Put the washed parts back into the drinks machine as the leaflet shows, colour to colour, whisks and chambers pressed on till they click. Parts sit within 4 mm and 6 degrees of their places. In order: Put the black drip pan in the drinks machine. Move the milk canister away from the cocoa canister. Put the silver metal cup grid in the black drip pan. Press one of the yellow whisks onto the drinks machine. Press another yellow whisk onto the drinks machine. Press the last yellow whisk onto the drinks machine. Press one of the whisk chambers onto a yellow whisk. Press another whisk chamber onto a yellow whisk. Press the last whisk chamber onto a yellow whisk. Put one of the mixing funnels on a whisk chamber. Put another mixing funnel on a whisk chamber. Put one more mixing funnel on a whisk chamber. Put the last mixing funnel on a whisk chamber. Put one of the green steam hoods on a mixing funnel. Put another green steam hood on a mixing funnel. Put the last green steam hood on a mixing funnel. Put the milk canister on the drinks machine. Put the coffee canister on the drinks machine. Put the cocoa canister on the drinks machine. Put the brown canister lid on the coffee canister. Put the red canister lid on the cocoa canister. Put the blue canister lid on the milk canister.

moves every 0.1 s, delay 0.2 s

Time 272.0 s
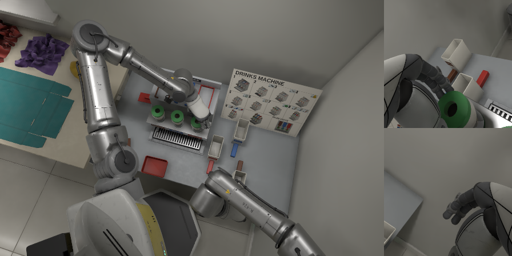C571 R538736253500600500597500475066t512509634i526592636m507592635r489543571e568645211 L507758346500600500430500572055t513487633i525415635m507416635r489453560e421656371

Lt500501500r500502507
Lr500500505
L500498498
L500492498r500500502
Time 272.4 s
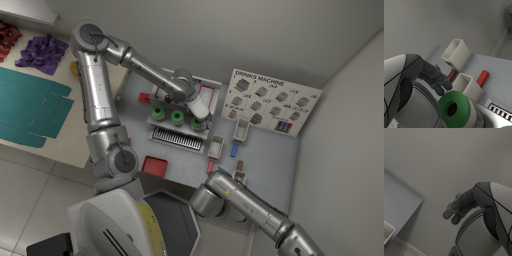C571 R538736253500600500597500475066t512509634i526592636m507592635r489543571e568645211 L507758346500600500430500572071t511493633i525406635m507406635r489457569e421656371

L500483499
L499472499
L502467498500499500500
L515476498500496500500
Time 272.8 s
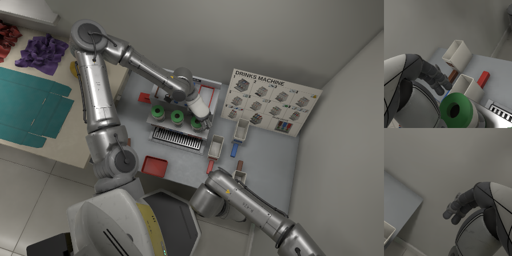C571 R538736253500600500597500475066t512509634i526592636m507592635r489543571e568645211 L507754346500600500430500572070t512492633i525406635m507406635r489457571e419653370

L532490498500494500500
L545500498500492500500
L551503499500490500500e536524514
L552506498500489499500e540524512
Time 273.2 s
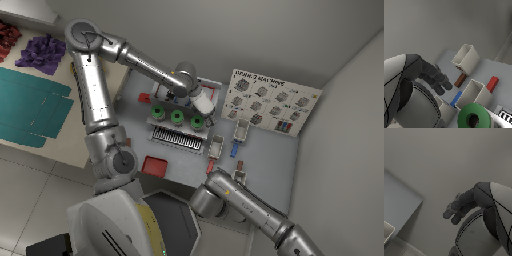C571 R538736253500600500597500475066t512509634i526592636m507592635r489543571e568645211 L516746345500600500426500567070t512492633i525406635m507406635r489457571e424656372

L551510497500488499500e541525510
L549517497500488499500
L546524498501488499500
L541532498501488499500
